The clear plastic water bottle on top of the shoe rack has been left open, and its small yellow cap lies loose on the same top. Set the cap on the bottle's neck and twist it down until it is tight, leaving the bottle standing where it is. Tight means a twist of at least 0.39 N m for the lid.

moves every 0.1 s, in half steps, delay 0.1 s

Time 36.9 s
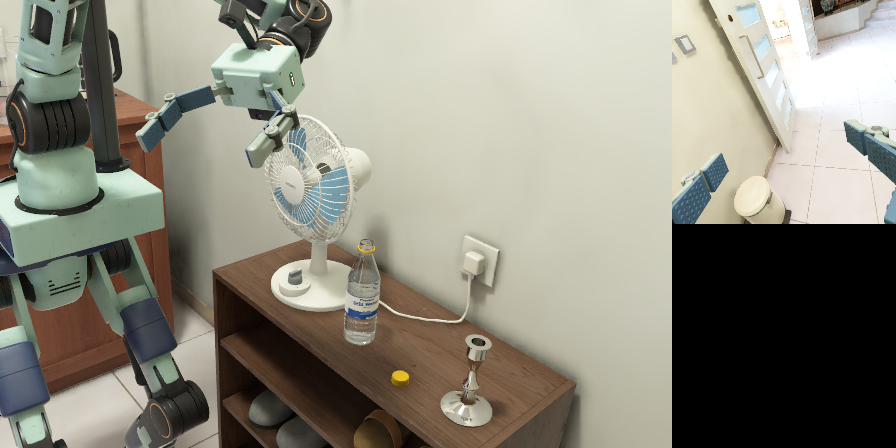C526 R463557414462538416410507544138e410497485

hold
R505512509507498496500
R512530523518496491490
R521548539529492487500
R533564550539488483471
R545578559548484483500
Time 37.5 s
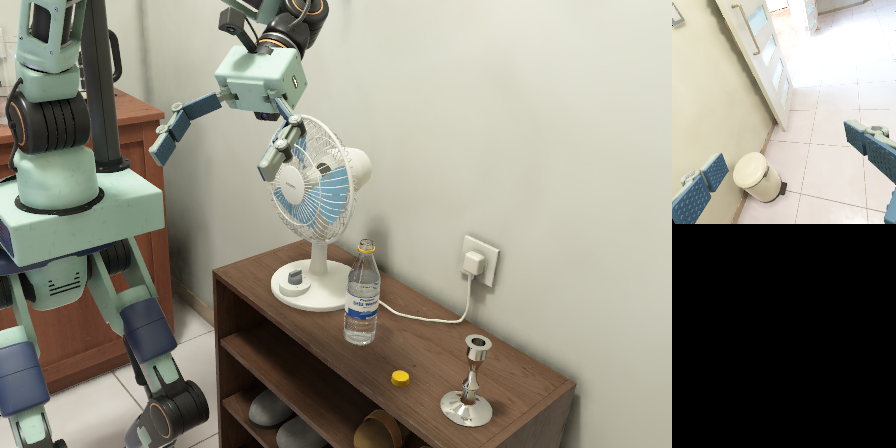C526 R467565420469554421409507541138e408496487

R555588565554478481460
R561592566553474480460
R566592567550472479460
R571592564547470481460
R574594561544468480460
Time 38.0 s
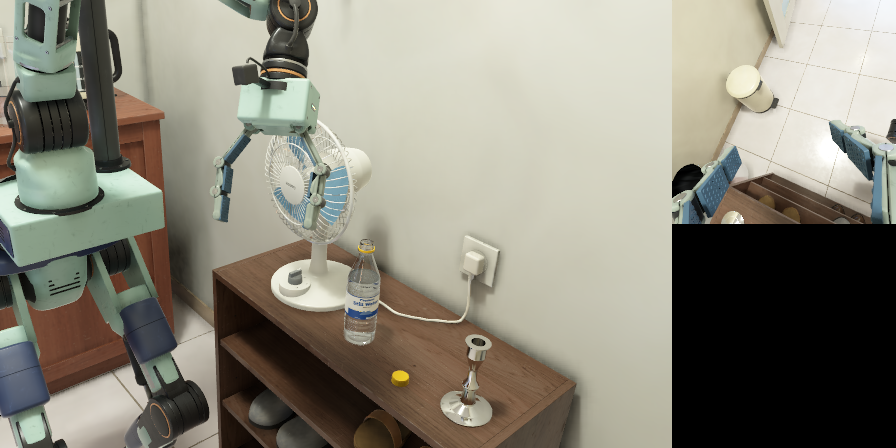C526 R483589437495587450403508523105e405495485

R575596558540466481461e512524442
R572596554536466478473
R573598552532464479500
R572596550529462478500
R573600547526462477500
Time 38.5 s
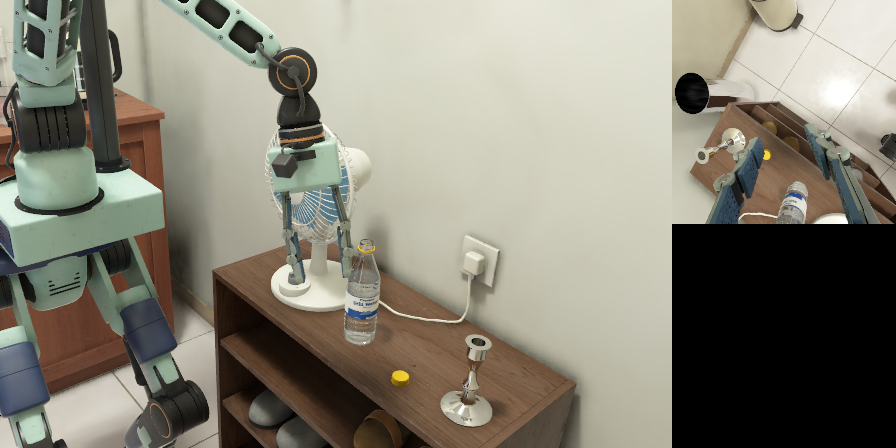C526 R503614452522596484402522496056e410503470

R569602540521462476500
R567608541516460476500
R561608536512460477500
R553604529507462477500
R541594522502468480500
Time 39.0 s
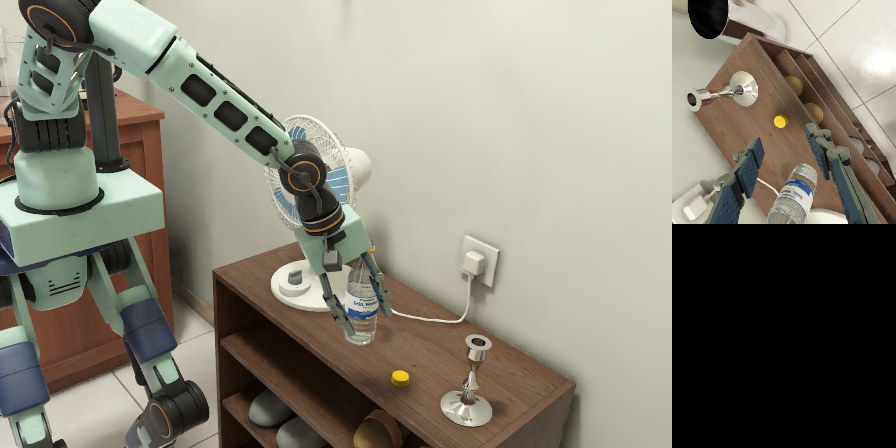C526 R521642462541590511415543468056e421524448

R529578517498474485500
R519562512497480490500
R509540504497486495500
R503518501
R500504500
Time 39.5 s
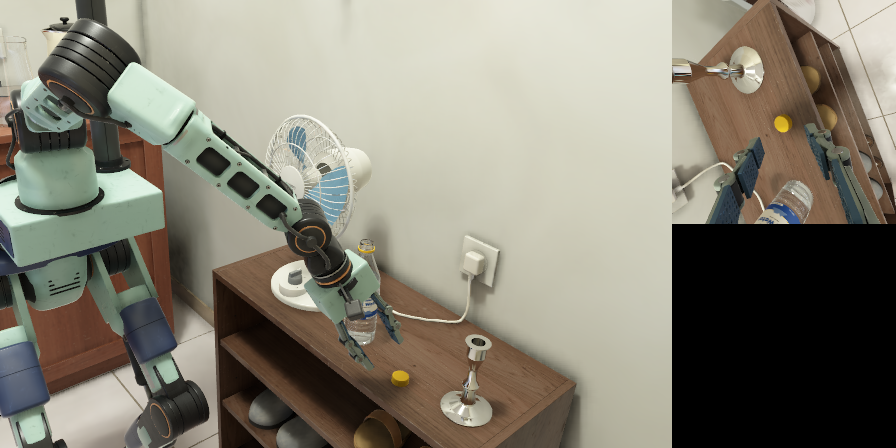C526 R527658465547586518427550452056e428542440

hold
hold
R508506505495498508500
R520516509488494519500
R533528515482490532500
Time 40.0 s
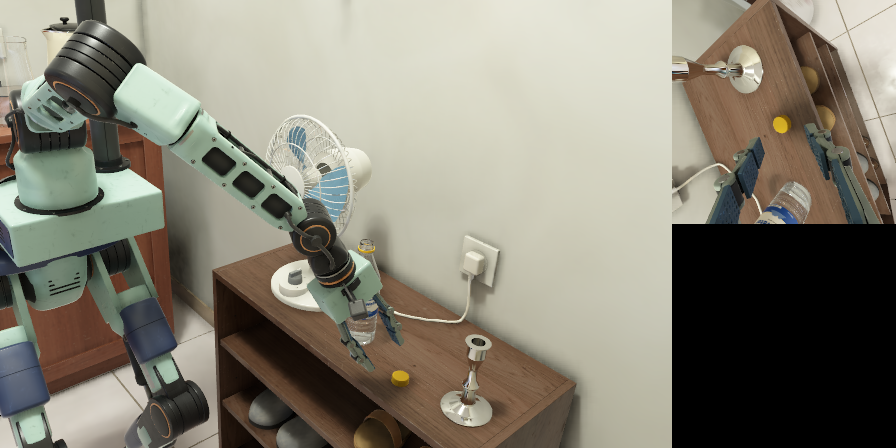C526 R528659466544588517426546450056e429543440

R541538517477488544500
R540544520477488547500
R537550520480488540500
R527546514485492530500
R515542510491496520500
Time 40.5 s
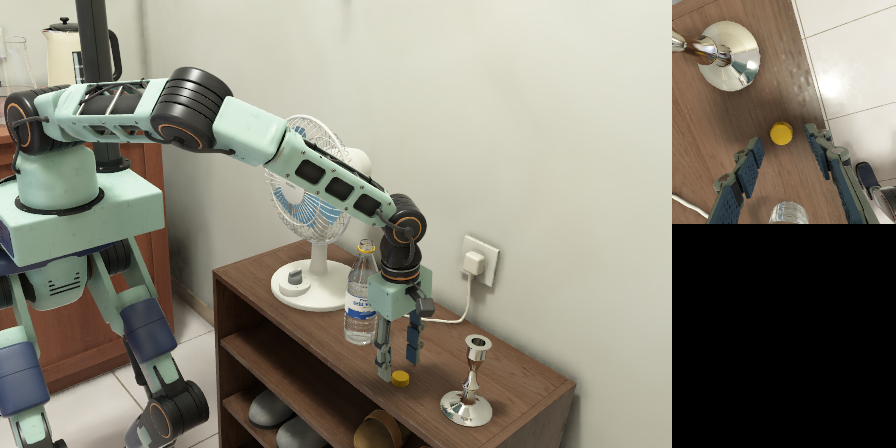C526 R538670471507600504423508437056e454559458

R508530505493498509500
R504520502497498502460
R503510501497498499460
R502504499499500498460
R498504497500500500460
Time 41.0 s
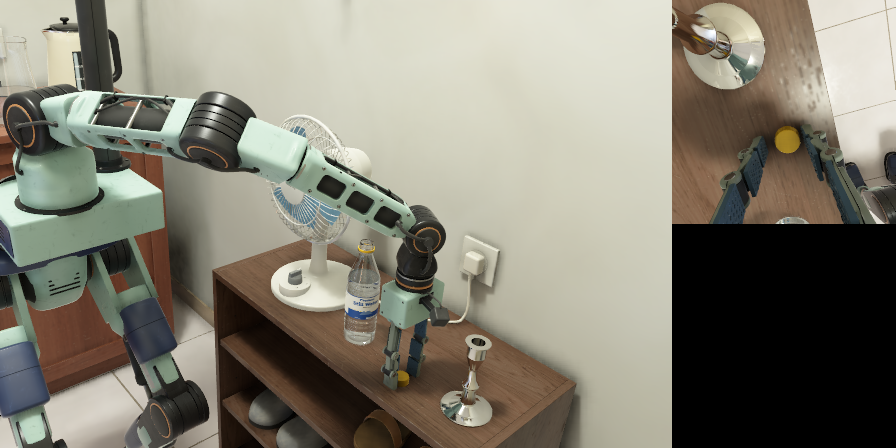C526 R540676472500600500424500435041e461569466

R498504497500500500465
hold
hold
hold
R500486500
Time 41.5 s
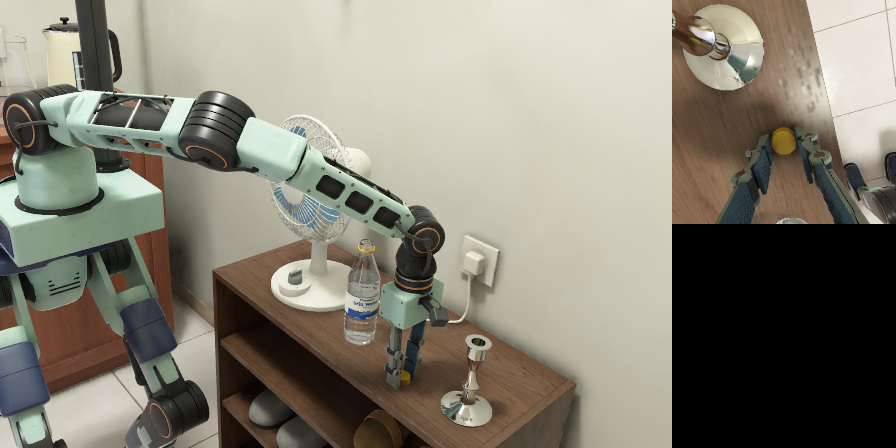C526 R540676472501600500424501435030e461568466

R500468500
R499444503
R498430504
R495412508
R494400513e482442497
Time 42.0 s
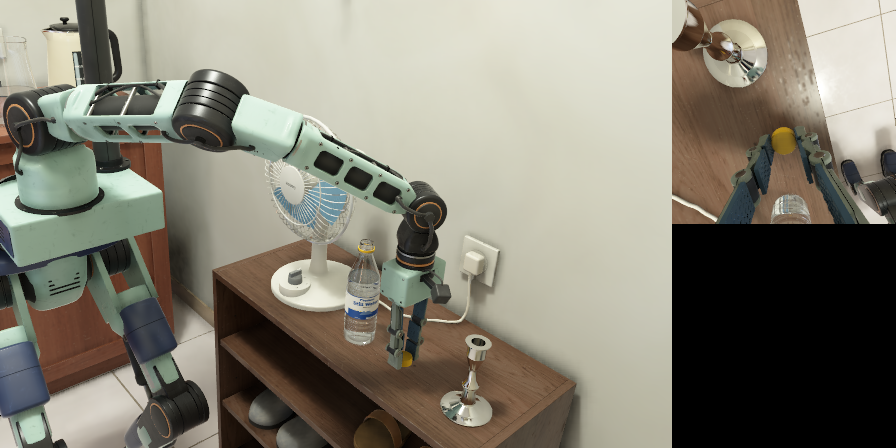C526 R539663472501600500424501435030e459561465

R489394521499498503500e479442501
R487392524
R482394532501498502500
R477400539
R470408551501498502500
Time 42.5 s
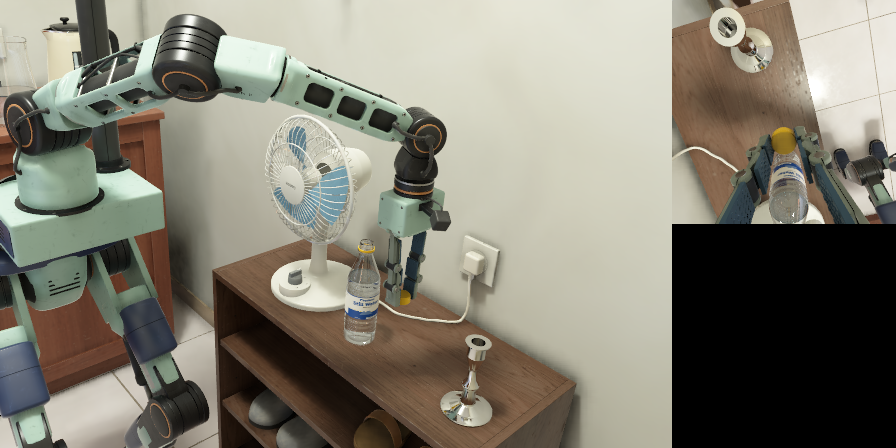C526 R535635479501600500425500434030e453543466

R463416559
R458434570501498502500
R454456579
R457482575501498502500
R462500565
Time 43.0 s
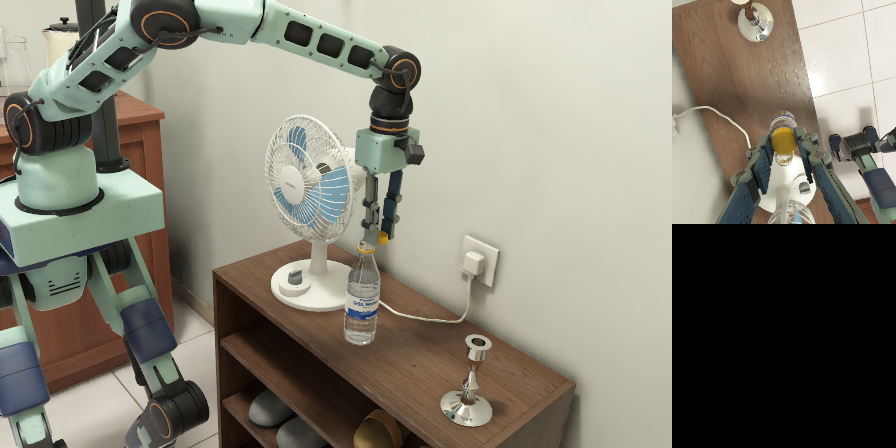C526 R525617498501600500426500433030e444526471

R469510549
R478512537
R487508522
R495504510
hold
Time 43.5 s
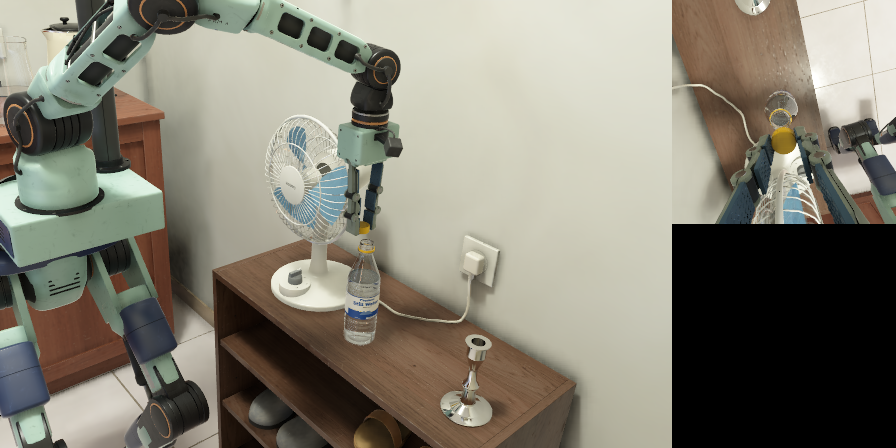C526 R518619508500600500426500433030e442522475

hold
hold
R506500494
R511502487
R514504485
R512504486e507512489
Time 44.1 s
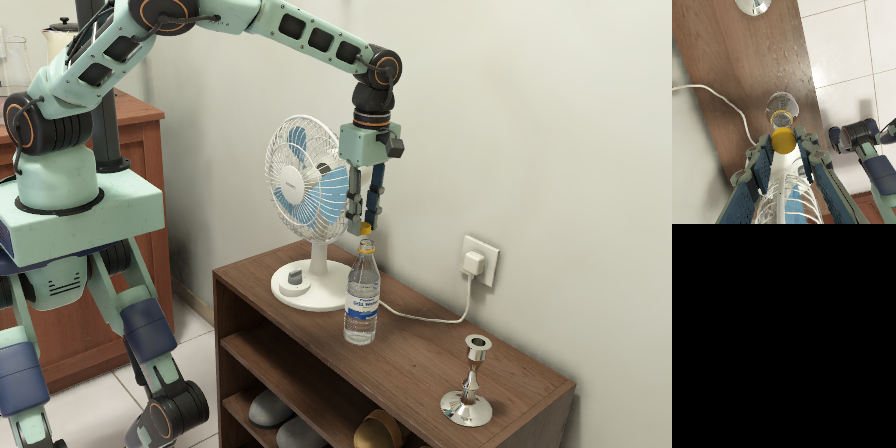C526 R520619507500600500426500433030e443522474

R510504489
R507506491
R503512498
R500516500
R500516500
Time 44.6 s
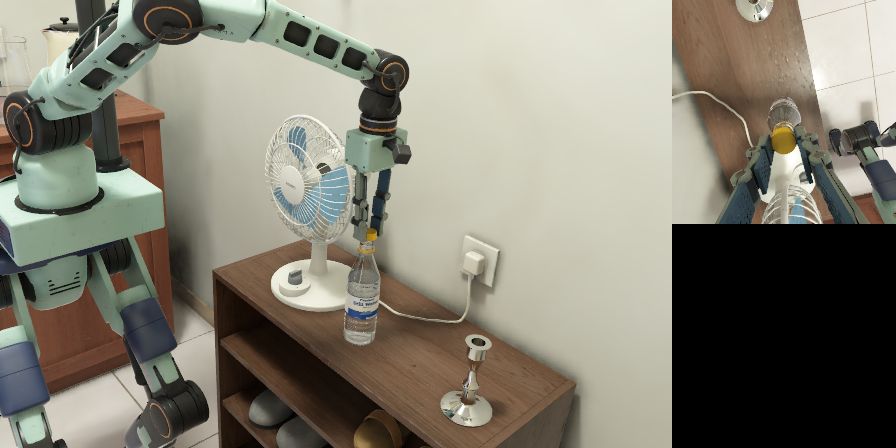C526 R522621504500600500426500433030e445525473

R500514500
R500514500
R500518500
hold
hold
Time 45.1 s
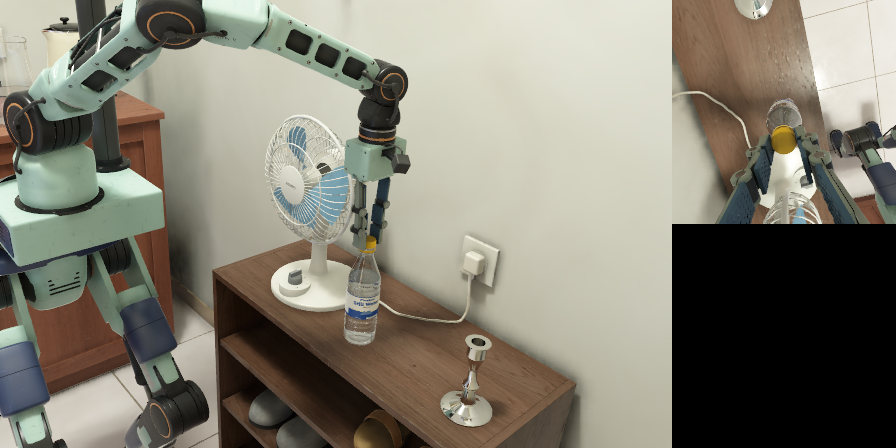C526 R522625504500600500426500433030e446526472

R499510498500522500500
R497512499500548500500
R497512499500568500500
R499512498500580500500
R499512498500590500500
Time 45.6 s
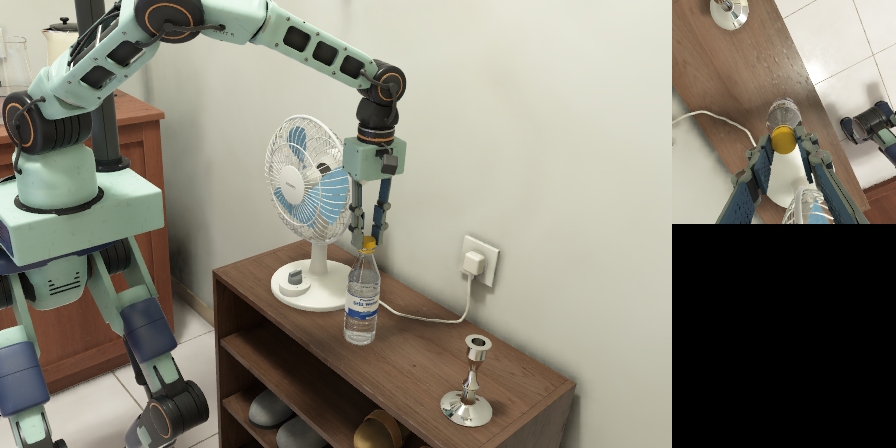C526 R522625504501600500409501458030e445524475

R499512498499598503500
R499512498499602503500
R497512499500602500500
R497512499500602500500
R499512498499602503500e503494524
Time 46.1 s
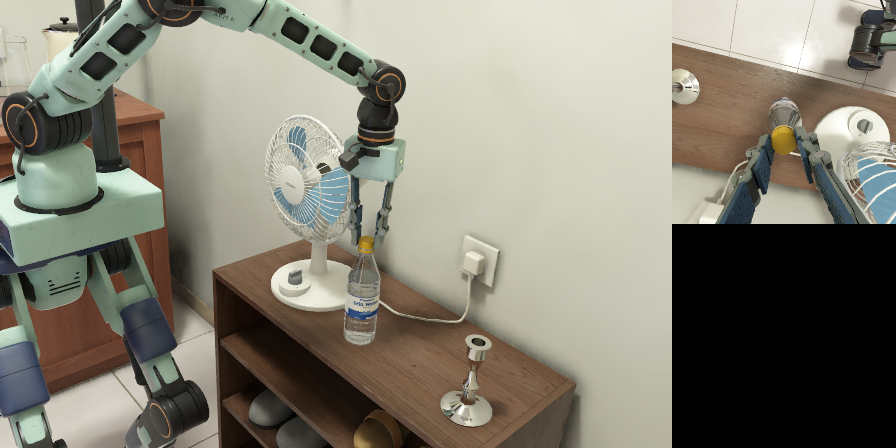C526 R522625504501600500410501543030e444520482

R499512498499600503500e502496522
R497510499500600500500e501494525
R497510499500602500500
R497510499500602500500
R497512499498602501500
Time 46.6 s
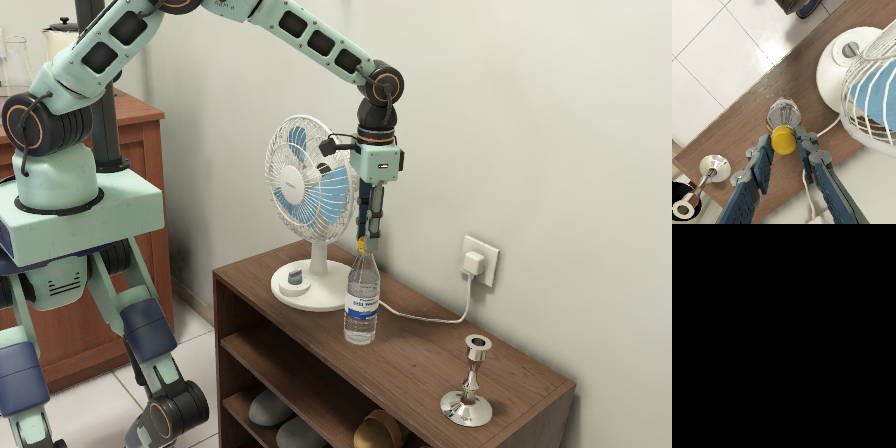C526 R522625504501600500482500598030e444517489

R497514499499602503500
R497518499500602500500
R497522499500600500500
R496528500500600500500
R495534499500602500500
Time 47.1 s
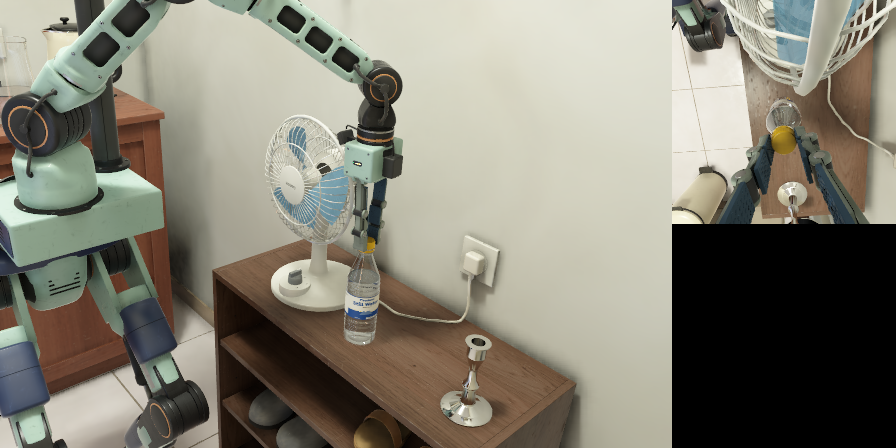C526 R521625504501600500568499573030e444515497

R495538499500602500500
R495540499501602502500
R495540499499602503500
R496540500499600503500
R495540499498588501500
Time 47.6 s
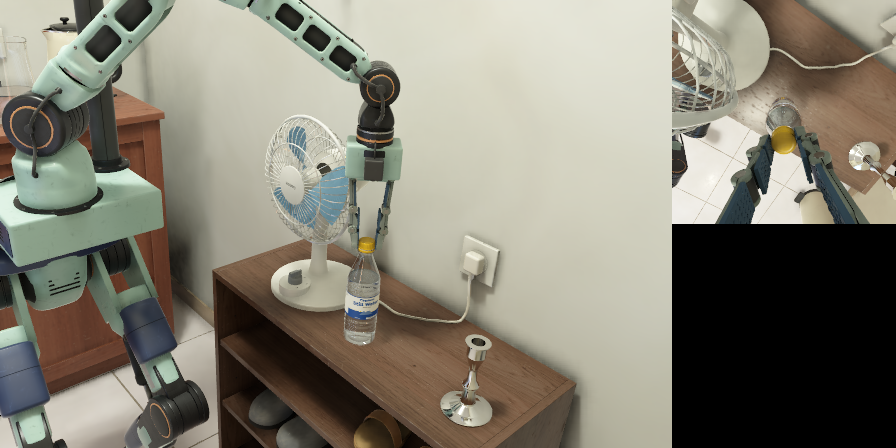C526 R521626504501600500599499488030e444515505

R496540498498576501500
R496540498501560502500
R496540498501546502500
R496540500499528503500
R494540501
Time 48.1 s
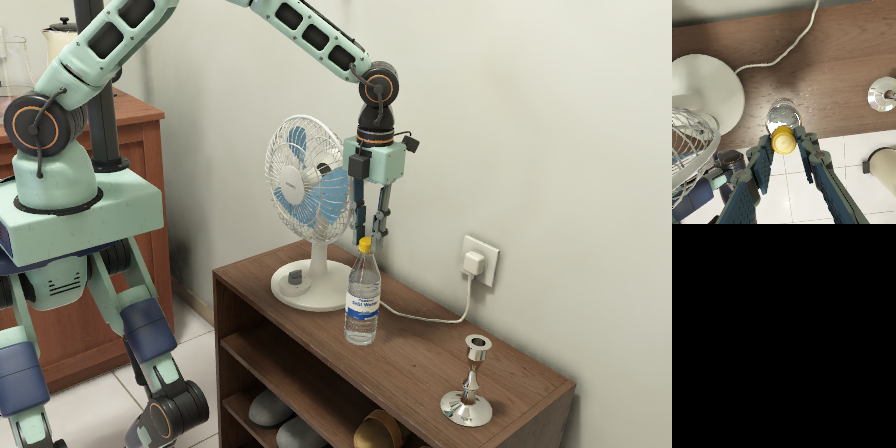C526 R522626504501600500574499432030e445515510

hold
hold
R497526502499502503500
R498512501499500503500
R498506501
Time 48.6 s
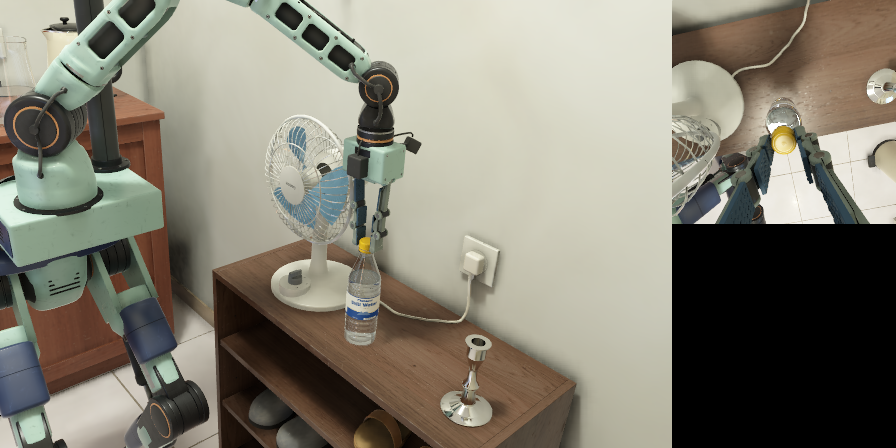C526 R522626504501600500571499429030e444515511

R498502501501500502511
hold
hold
R501500502
R503496501
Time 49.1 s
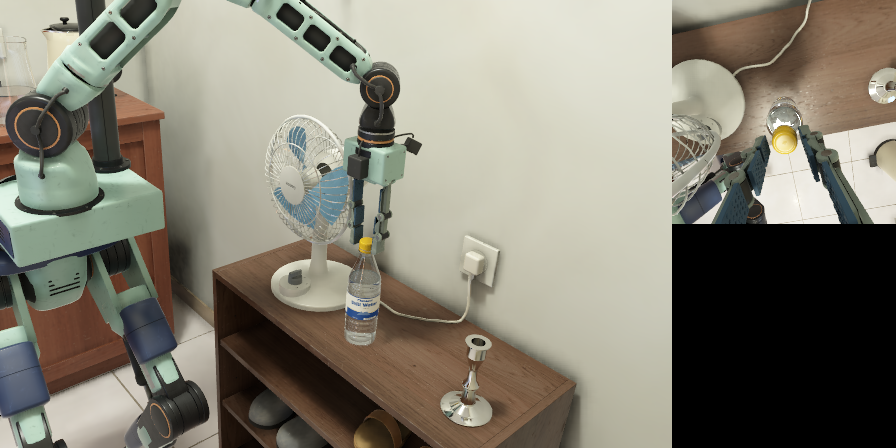C526 R521626504500600500571500429041e444515510

R500482500
R500466500
R497450499500500496500
R496438500498500489500
R488428500500500477500
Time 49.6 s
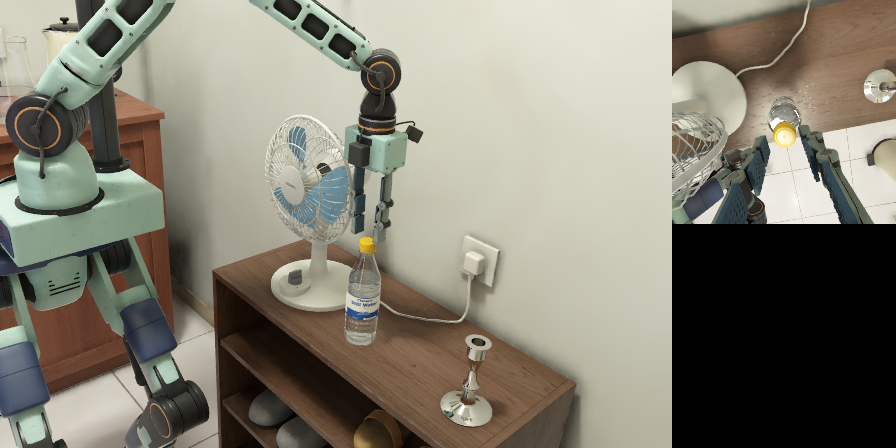C526 R521619504501600500571499430041e441512511

R486424499499500463509
R481432500499500456500
R480442502499500456517
R479454501501500462500
R481464500500500469500
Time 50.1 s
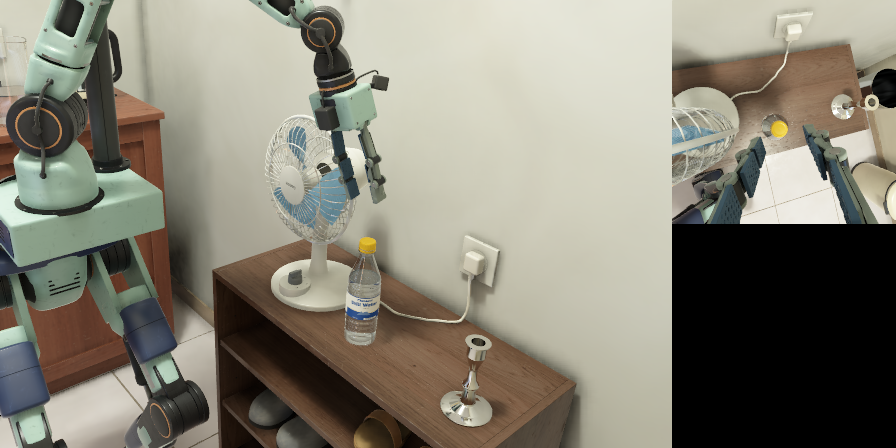C526 R517601505534594499567475430057e415496510

R488480500499500482500e456486489
Re487496487
hold
Re503500489
R499500503502500499503
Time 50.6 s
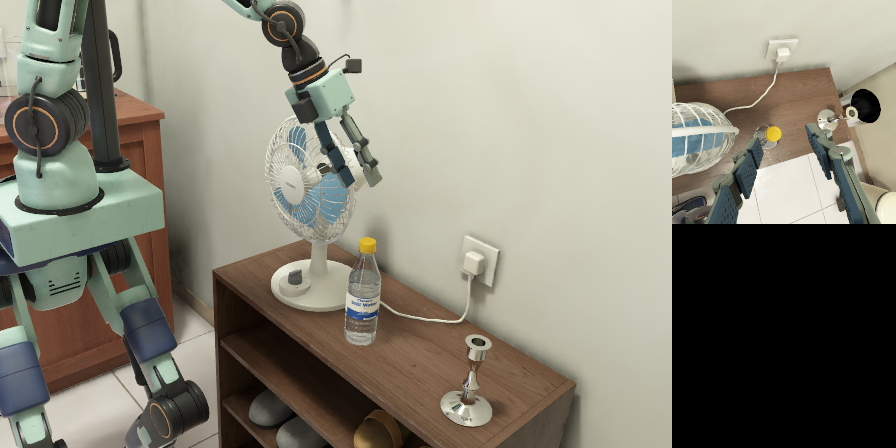C526 R515596504548588498562465430059e404492508

R495492499501500495500
R487482501500500488500e464492494
R487484501500500488500
hold
hold
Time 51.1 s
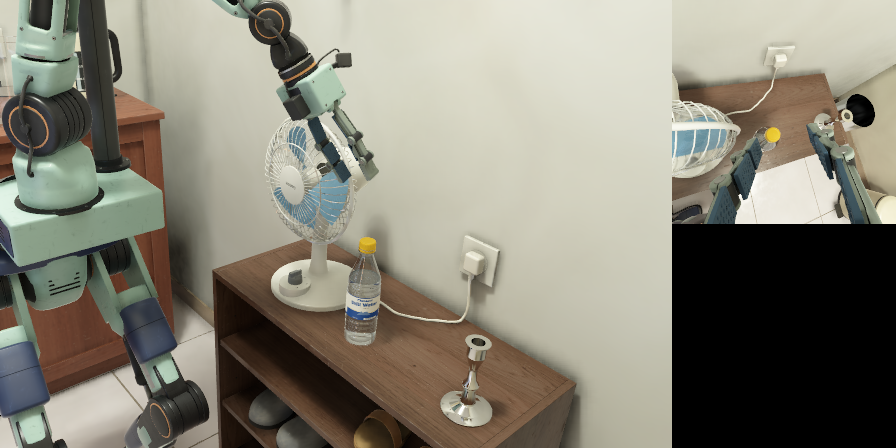C526 R513593504554584498559461430062e399491506

hold
hold
hold
hold
hold
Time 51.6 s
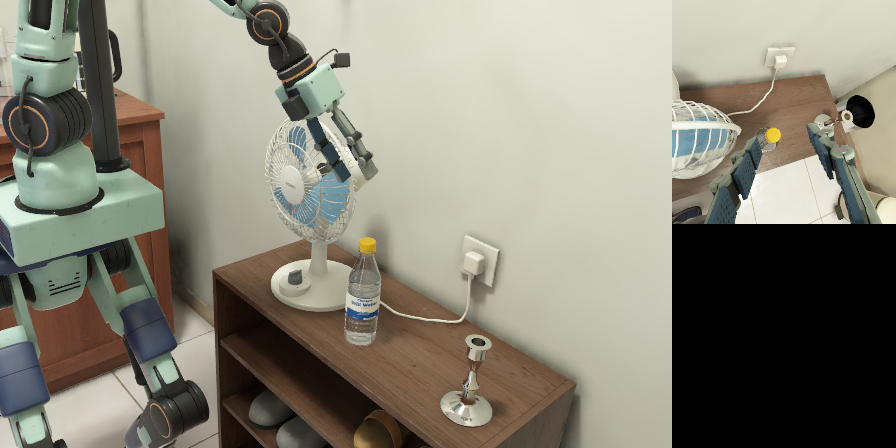C526 R513593505553584499560461430062e399491506

hold
hold
hold
hold
hold
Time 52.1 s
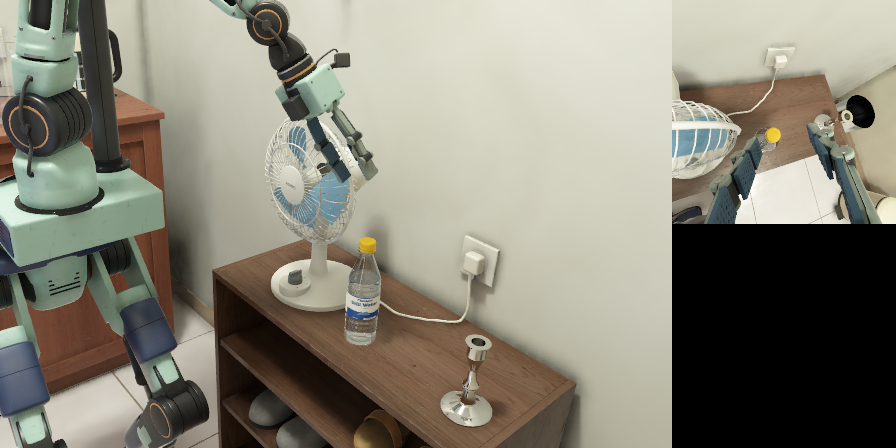C526 R513593505553584499560461430062e399491506

done
